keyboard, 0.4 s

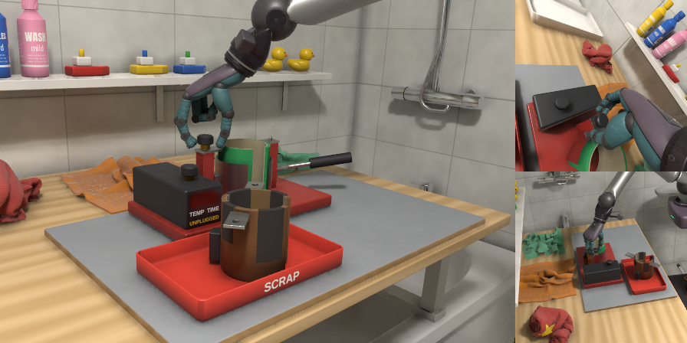R -83 172 825, 2 100 1, -98 2 18, 36, tips 15 22 124, 24 72 125, 7 73 125, -10 41 66, -22 39 59. Camera 324, 1 26 96, 100 -4 0

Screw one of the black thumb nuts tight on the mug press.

> a1 r2 w1 q40
